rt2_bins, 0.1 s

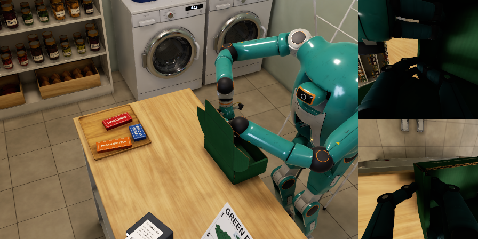R 447 -121 889, -1 20 -98, -2 98 20, 3, tips 0 -8 142, 12 12 146, -12 13 146. L 522 -101 943, 1 -71 -71, -3 71 -71, 0, tips 0 6 145, 12 -7 146, -12 -5 147. Base. Camera 1157 926 2044, -32 -69 -65, -91 41 0

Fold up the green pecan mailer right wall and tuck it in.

0 128 128 127 125 127 128 255 128 128 128 128 128 128 128 128 128 128 129 124 128 128 128 255 128 123 124 128 133 126 128 132 125 128 128 128
